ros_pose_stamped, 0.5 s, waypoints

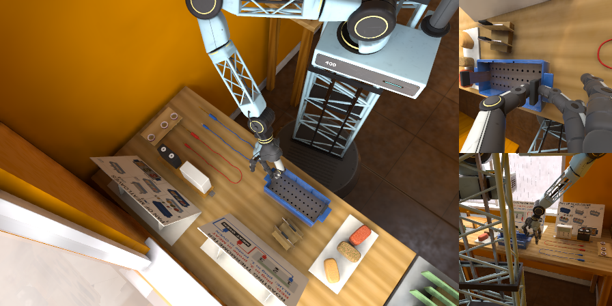R 449 -123 110, 31 35 -88, -23 -87 -43, 9, tips 0 -18 176, 30 95 176, 0 14 177, -30 96 176. Base. Camera 950 11 1526, -33 -22 -92, -43 90 -6
pose: {position: {x: 0.4494, y: -0.1228, z: 0.1101}, orientation: {x: -0.959, y: 0.149, z: -0.133, w: 0.202}}
gripper: {position: 0.0087}
thumb: {thumb_x: 0.0000, thumb_y: -0.0178, thumb_z: 0.1756}
index: {index_x: 0.0303, index_y: 0.0949, index_z: 0.1763}
middle: {middle_x: 0.0000, middle_y: 0.0142, middle_z: 0.1772}
ring: {ring_x: -0.0303, ring_y: 0.0956, ring_z: 0.1763}
base: {forward: 0.0000, left: 0.0000, turn_left: 0.000}

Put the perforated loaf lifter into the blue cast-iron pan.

pose: {position: {x: 0.4491, y: -0.1228, z: 0.1003}, orientation: {x: -0.960, y: 0.149, z: -0.129, w: 0.200}}
gripper: {position: 0.0107}
thumb: {thumb_x: 0.0000, thumb_y: -0.0190, thumb_z: 0.1756}
middle: {middle_x: 0.0000, middle_y: 0.0146, middle_z: 0.1781}
ring: {ring_x: -0.0303, ring_y: 0.0958, ring_z: 0.1765}
base: {forward: 0.0001, left: 0.0000, turn_left: 0.000}
